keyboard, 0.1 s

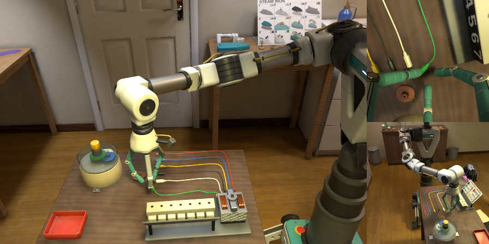R -138 678 680, -3 100 1, -70 -2 -71, 26, tips 0 -19 199, 17 10 199, -17 10 199. Camera 719, -2 56 83, 100 4 0

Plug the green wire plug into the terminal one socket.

> f2 w1 e2
